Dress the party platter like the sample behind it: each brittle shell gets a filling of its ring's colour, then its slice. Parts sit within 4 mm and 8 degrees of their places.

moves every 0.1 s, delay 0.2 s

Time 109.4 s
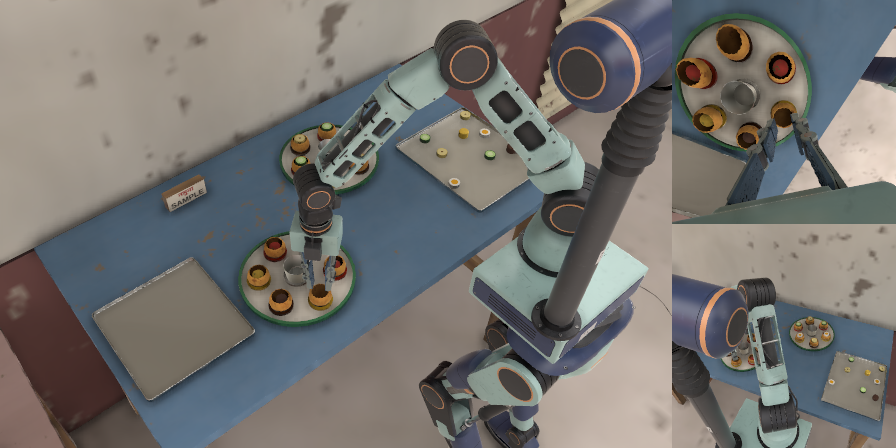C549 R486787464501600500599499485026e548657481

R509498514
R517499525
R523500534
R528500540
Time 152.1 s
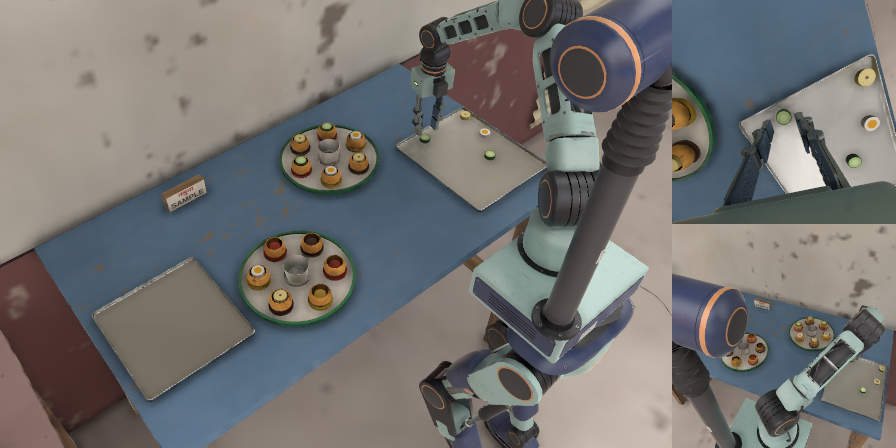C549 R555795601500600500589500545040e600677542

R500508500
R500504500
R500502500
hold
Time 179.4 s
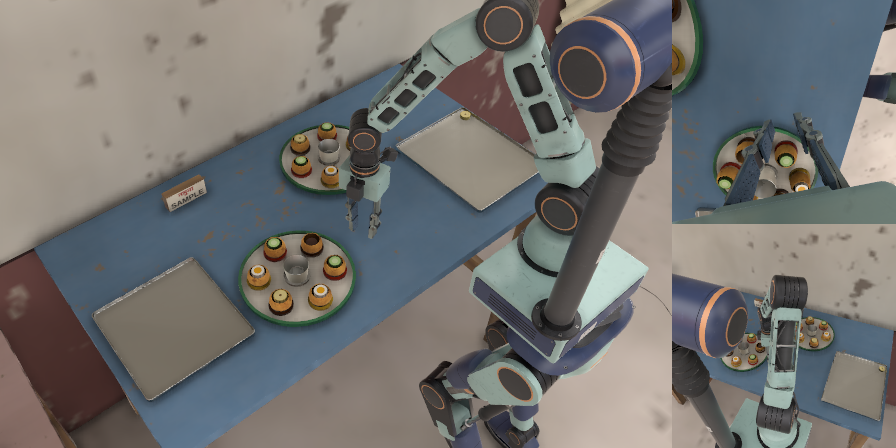C549 R511786506500600499587499450037e567649496

R530500547501504499500e518501517
R529500547500503500500
R529500546500503500500
R529500546501504499500
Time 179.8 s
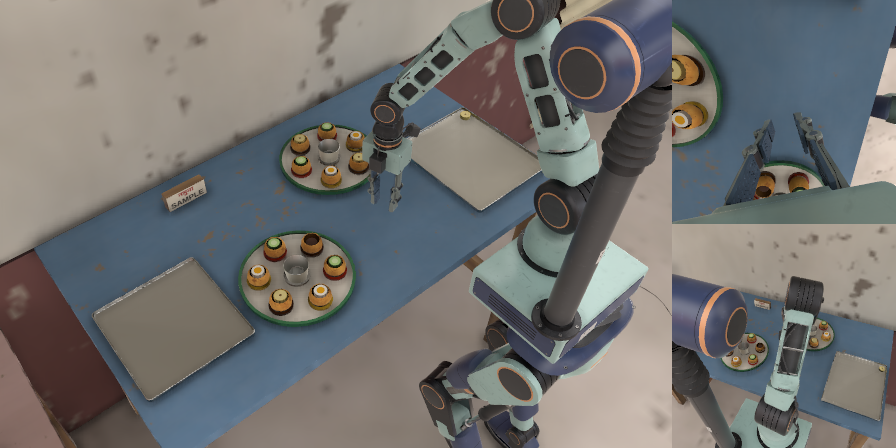C549 R524786526500600499584499445037e575649503

R529500546501504499500
R529500546500504500500
R529500547500504500500
R530500547501504500500e517509519
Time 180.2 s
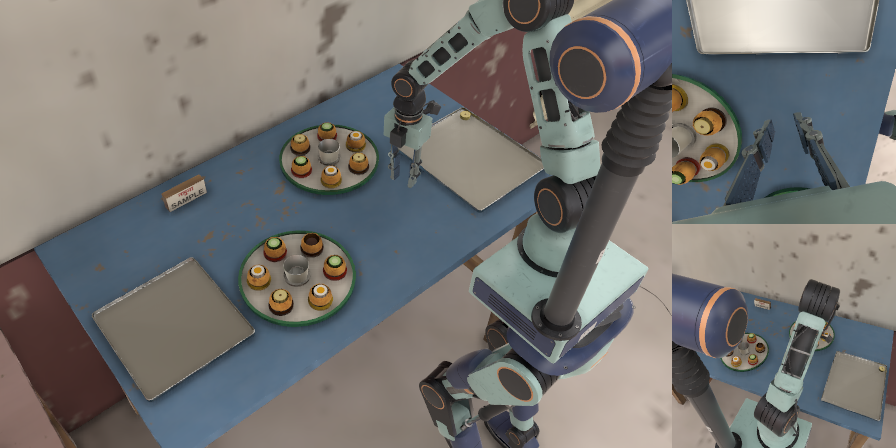C549 R537786547501600499581499441037e582650511

R530500547501504500500
R529500546501503500500
R528500546501503500500
R530500547500504499500
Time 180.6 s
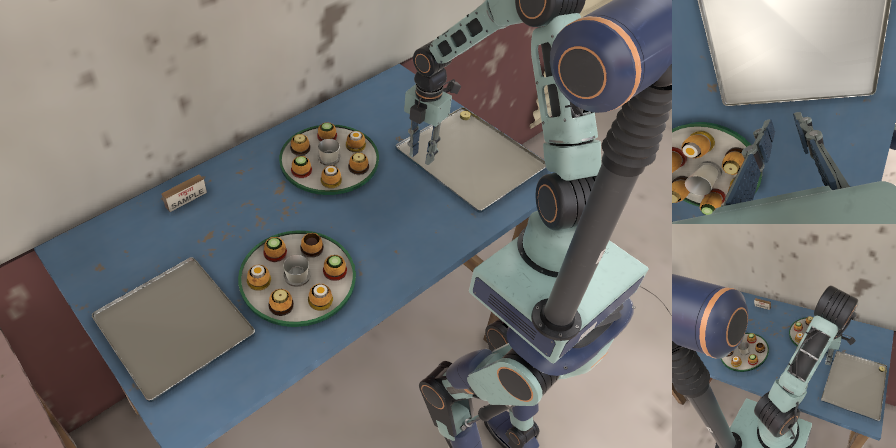C549 R550786568500600499577499436037e590654519

R529500546500504500500
R529500546501504500500e515517520
R530500546501504500500e515519520
R530500547501504500500e513522521
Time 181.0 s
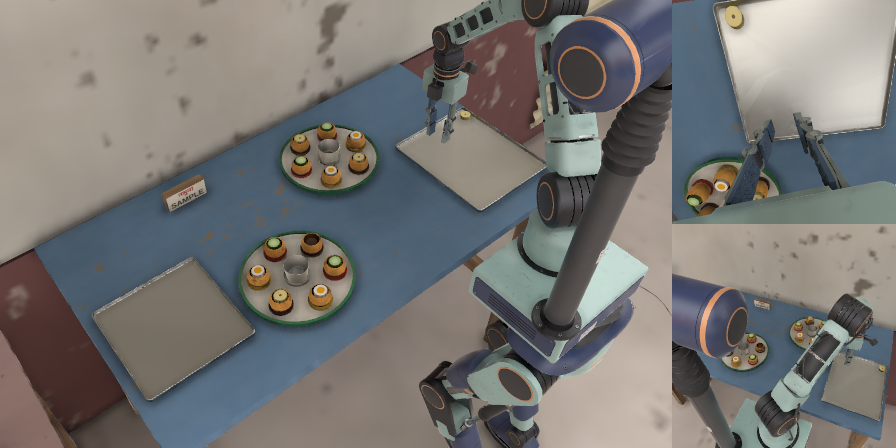C549 R562786588500600499573499432037e595660528

R529500547501504500500e511524521
R529501547501503499500e510527521
R529503546501503499500
R525508540501504500500
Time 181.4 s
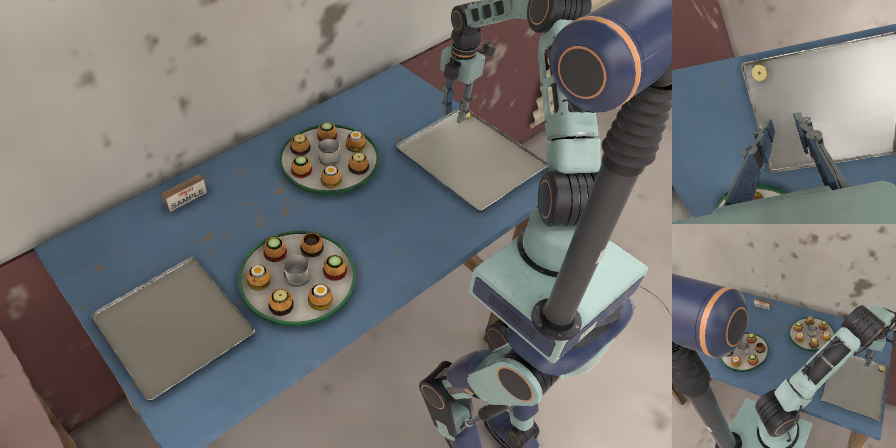C549 R575786609500600499569499428037e601670537

R521513533501504500500
R512516521501503500500
R505515510501503500500
R501508502
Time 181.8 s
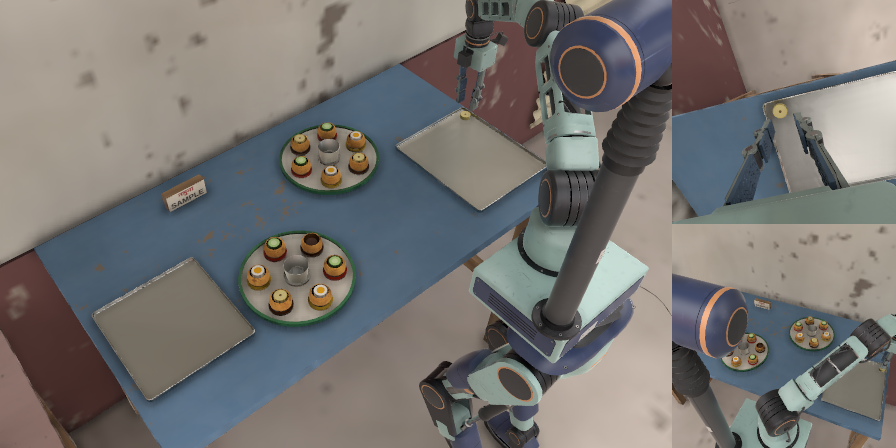C549 R585790625500600499565499424037e604684546

R500502500
hold
hold
R499507500
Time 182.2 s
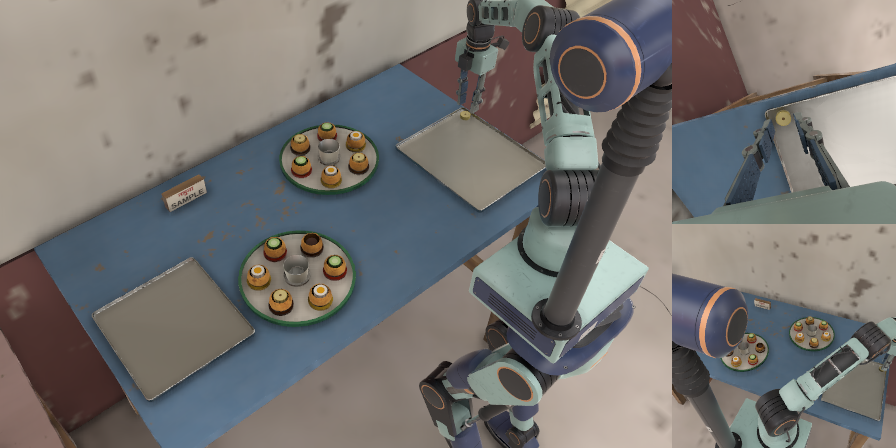C549 R586793626500600499564499423037e604688548

R499513500
R499515500
R499511500
R499507500
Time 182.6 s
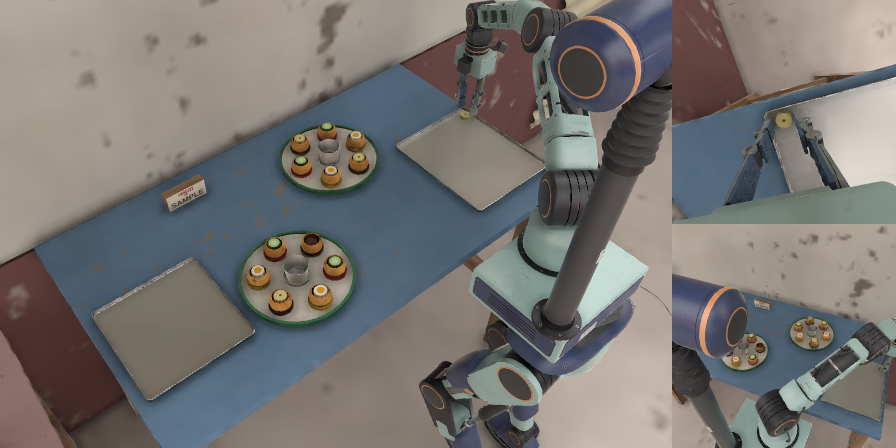C549 R586797626500600499564499423037e604690549

R500504500
hold
hold
R501500499
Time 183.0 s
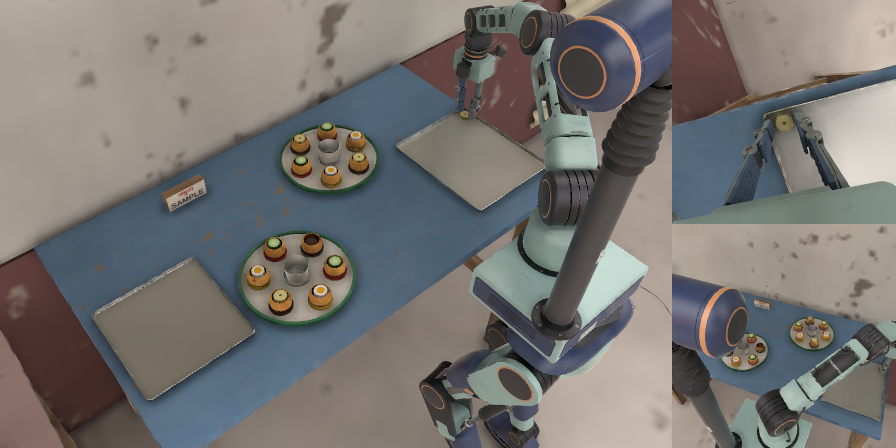C549 R585800626500600500564499423037e604692549

R502500498
R502500498
R501500498
hold
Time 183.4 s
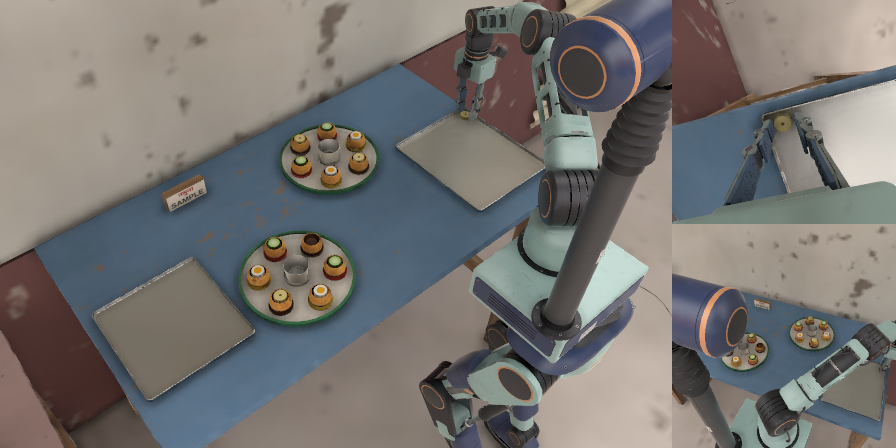C549 R586800626500600500564499423037e604691549

hold
R500502500
R500503500500500500492
hold
hold
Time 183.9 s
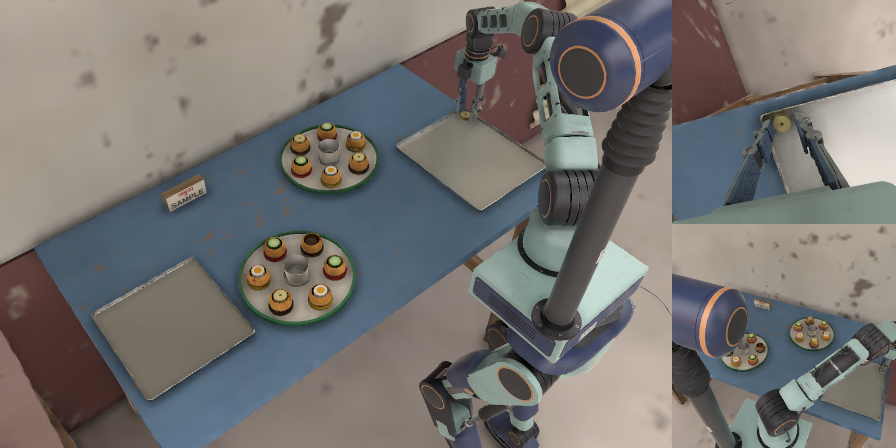C549 R586800625500600500564499423037e604691549

hold
R500499500
R500492500
R499482499
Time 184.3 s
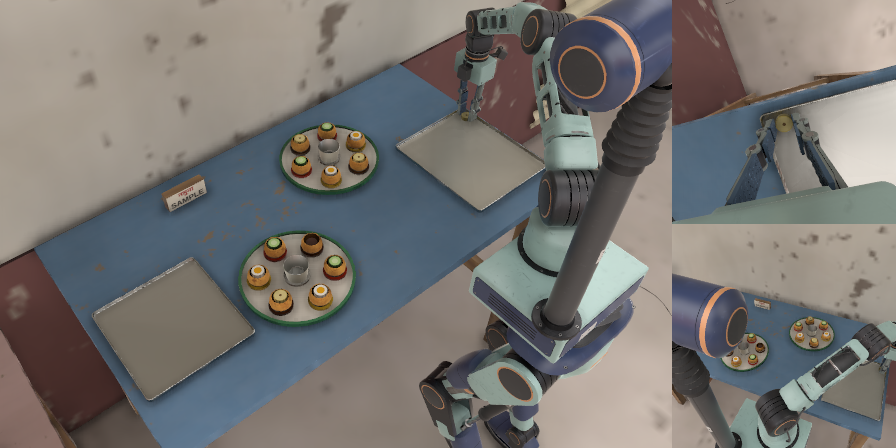C549 R586801625500600500564499423029e604691549

R493472492
R486467484
R476472473
R469482464e492467479
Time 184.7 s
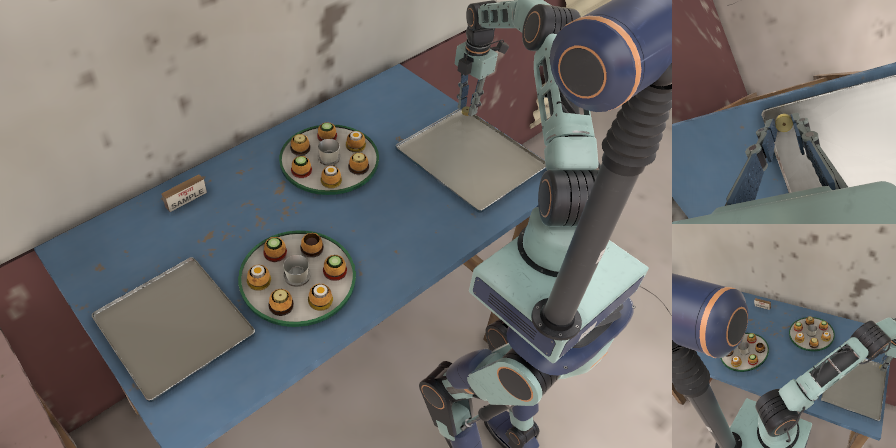C549 R585794624500600500564500423029e604686547

R465492460
R464497459
R463500458
R463500459
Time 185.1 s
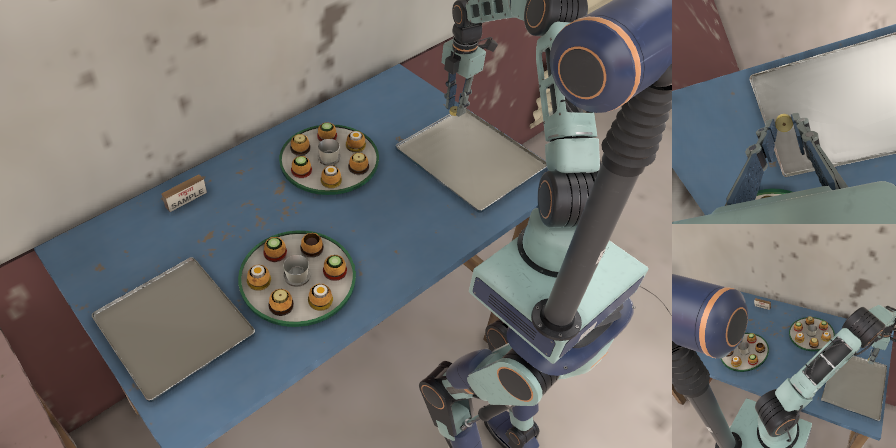C549 R573785610500600500564500423029e600671538

R463500458
R463500458e485486483
R464500459e485488485
R464500459e483490484
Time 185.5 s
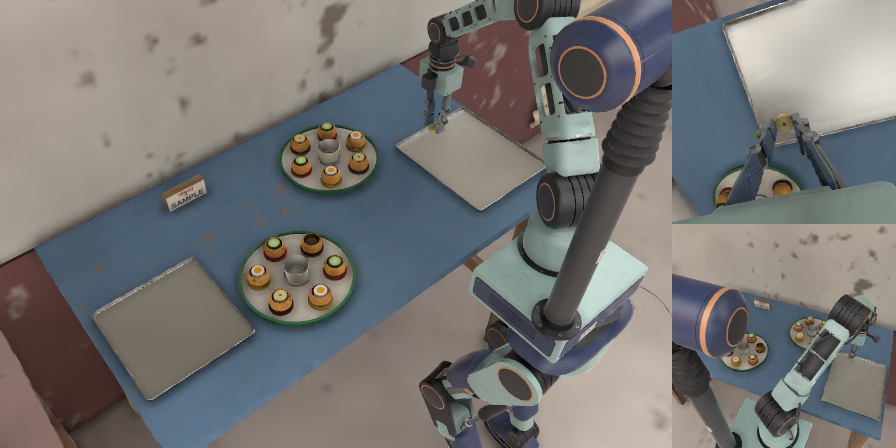C549 R557785591501600500564500423029e592663529

R463500459e482491484
R463500458e482493484
R463500458e482494485
R463500459
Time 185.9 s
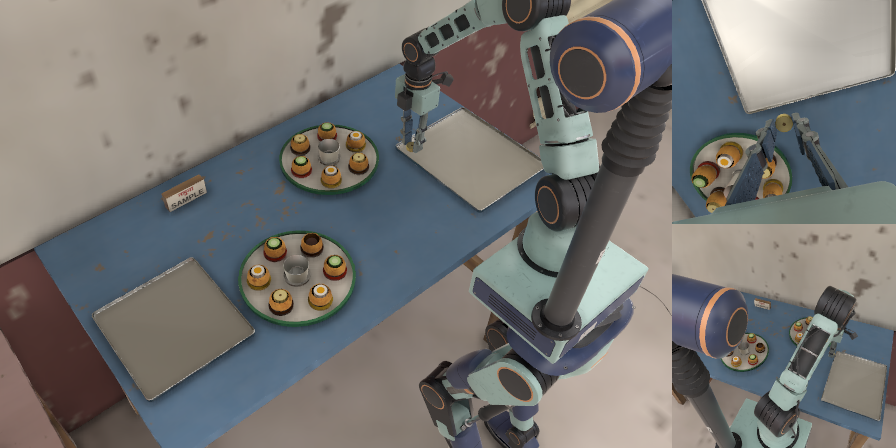C549 R541785573501600500564500423029e584658522

R463500459
R464500459
R463500458
R463500458
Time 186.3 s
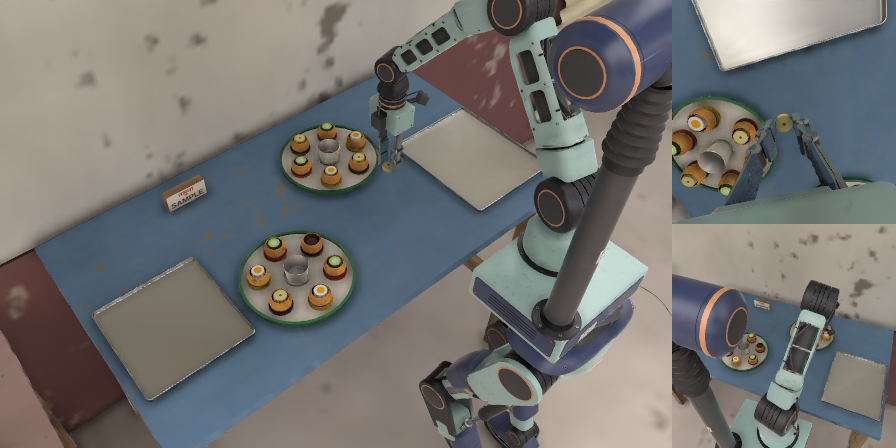C549 R525785554501600500563499423029e576655515

R463500459e481502487
R463500459e481503488
R464500459e480504487
R464500459
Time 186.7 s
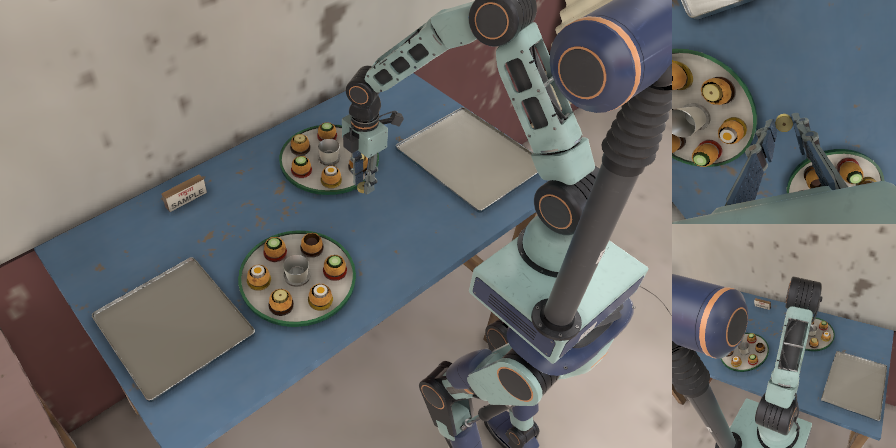C549 R509785535501600500564499423029e567655507

R463500458
R463500460
R467501462
R473503468
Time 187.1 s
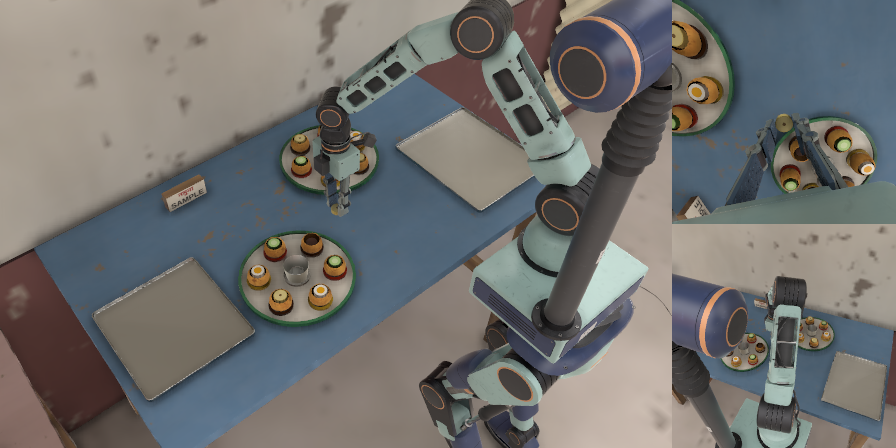C549 R493785517501600500564499423029e557657501

R481505479
R490507489
R496505496
hold
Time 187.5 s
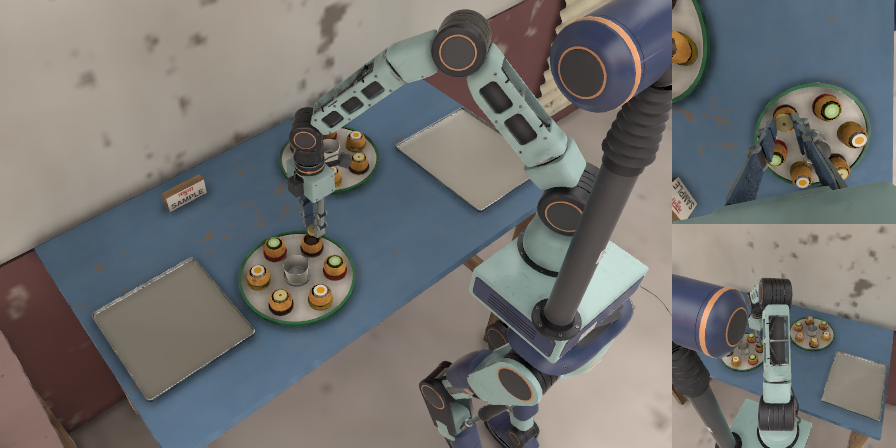C549 R481786503501600500564499423029e548661495

hold
hold
R500504501
R500509501e497505505
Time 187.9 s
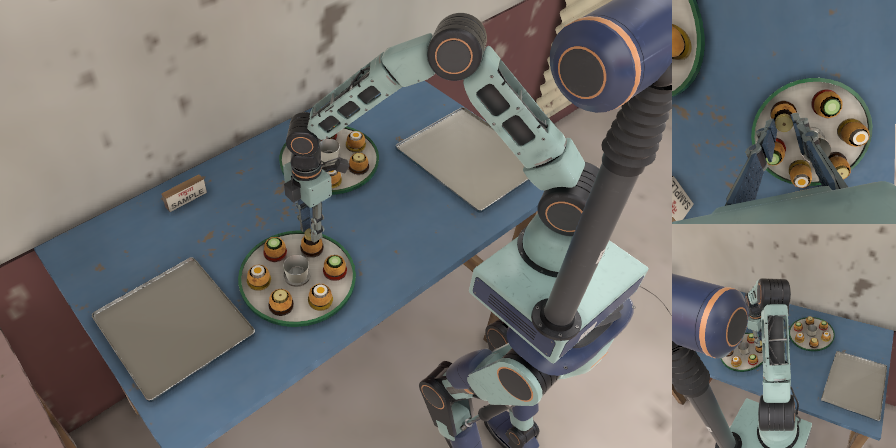C549 R480788502501600500564499423029e547662494

R500510500e497505505
R501508500
R501505500
R500503500
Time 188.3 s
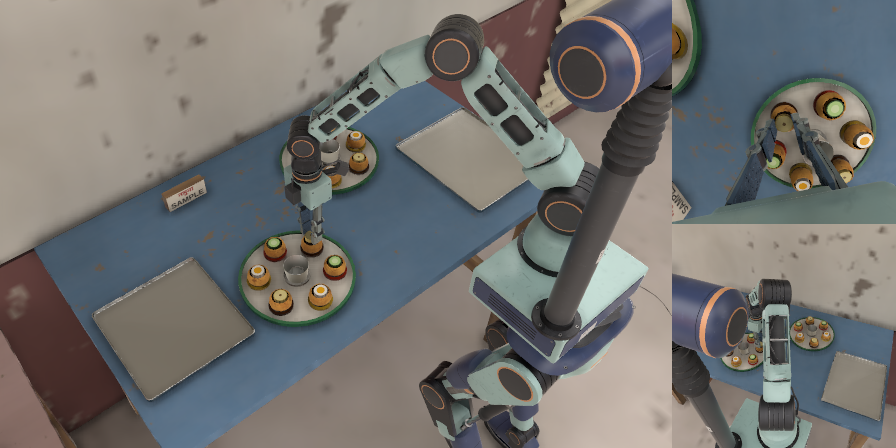C549 R480790502501600500564499423029e547664496

hold
R500500500500500500511
hold
hold
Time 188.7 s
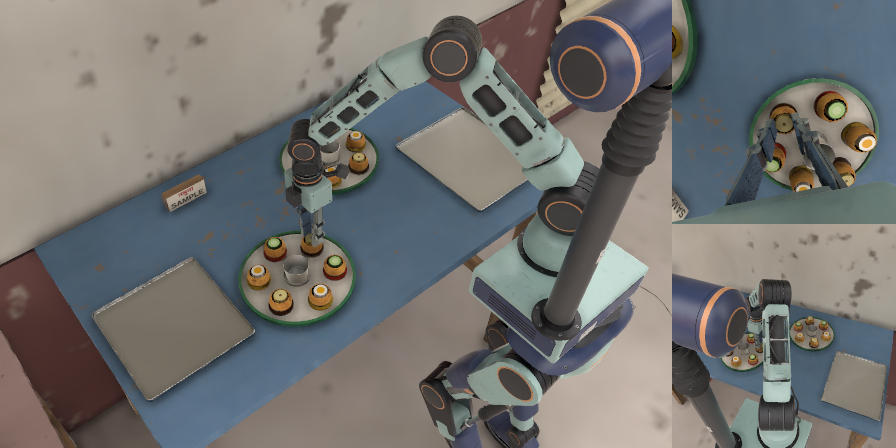C549 R480792502501600500564499423029e546664496

hold
R500499500
R500492500
R500484500
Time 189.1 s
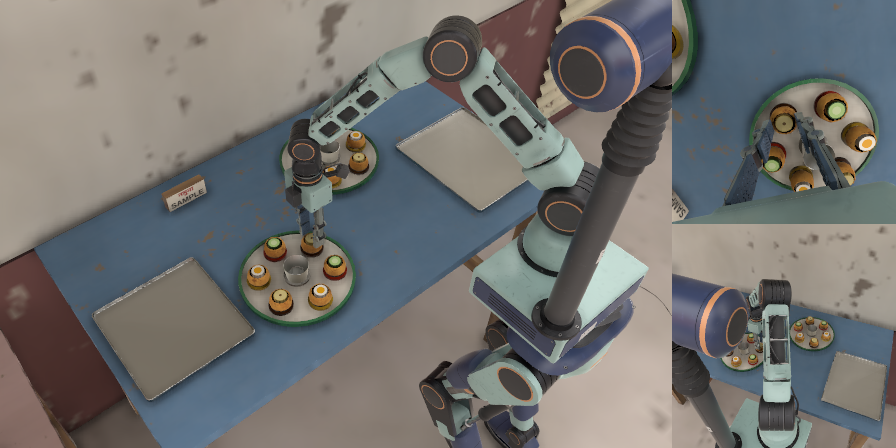C549 R480792502501600500564499423040e546664496

R500473500
R500464500500500500540
R501457498500500500540
R501454496500500500540
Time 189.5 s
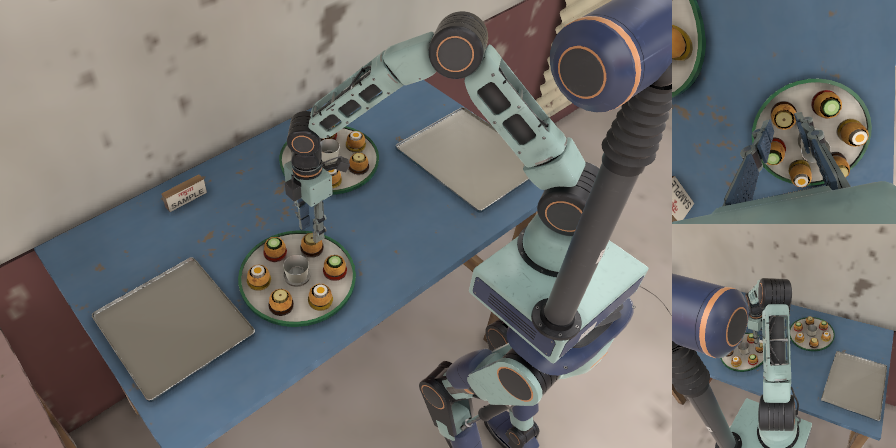C549 R480785502500600500564499423040e549661495

R501457494500500500540
R501465492500500499540
R502479489
R503493487
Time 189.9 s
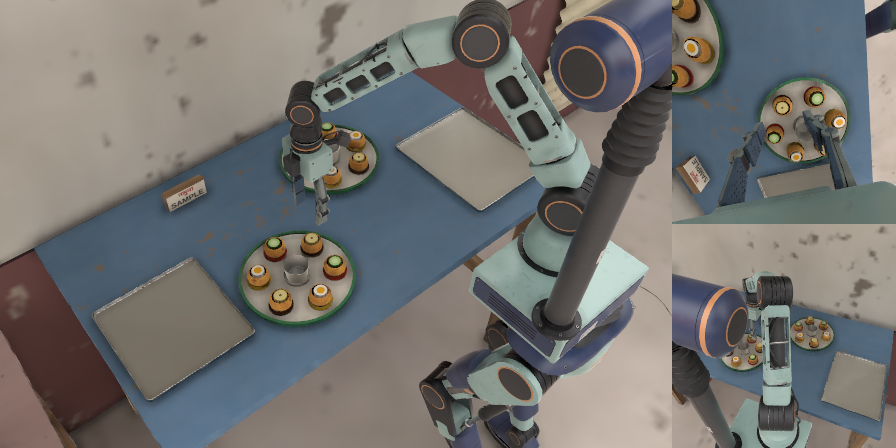C549 R480766500500600500564500423074e557653491

R502500492
R500501497
hold
hold
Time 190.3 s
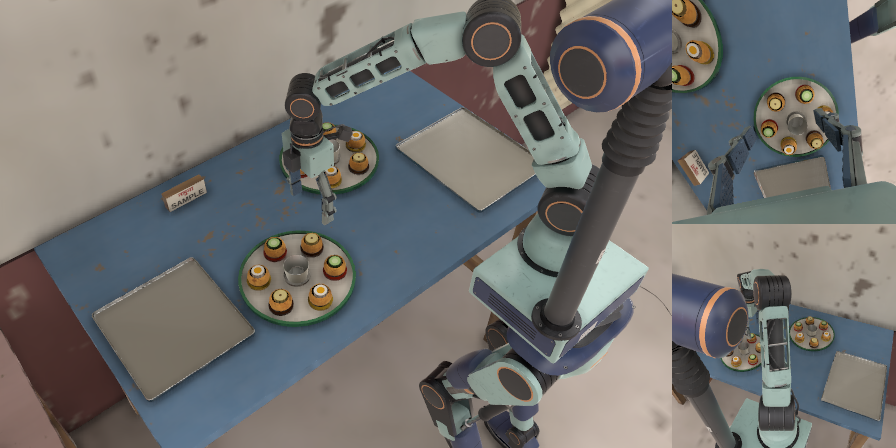C549 R481760496501600500564499423100e559650488

hold
hold
hold
hold
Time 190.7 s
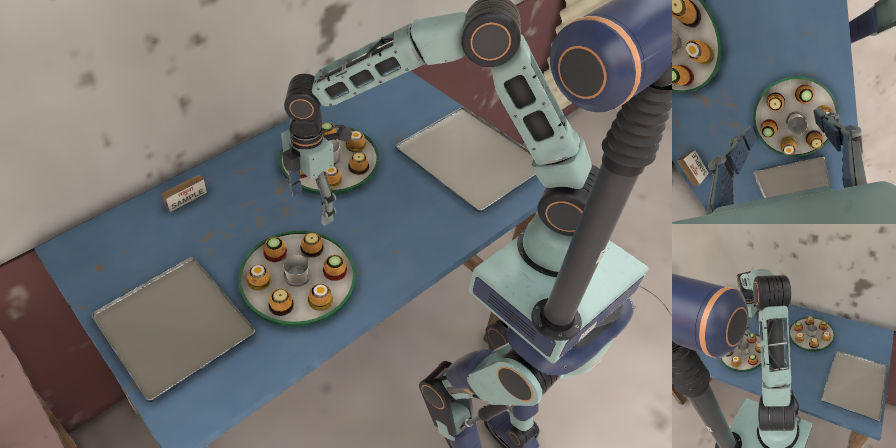C549 R481760496501600500564499423100e559651488

hold
hold
hold
hold
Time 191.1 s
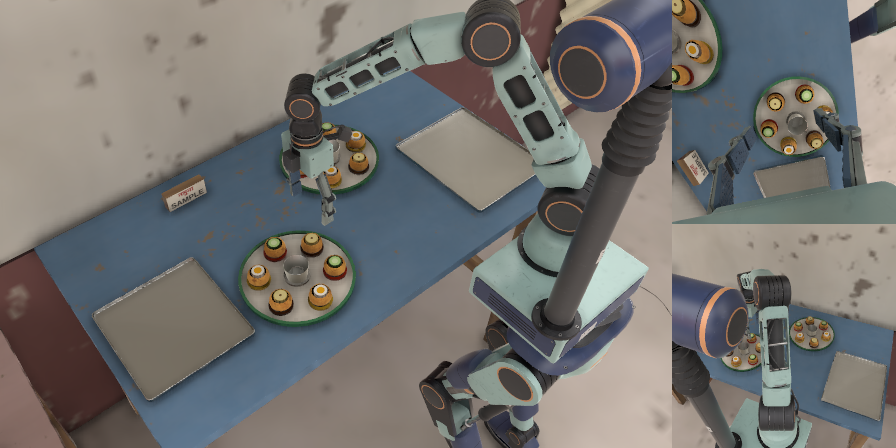C549 R481761496501600500564499423100e559651488

done
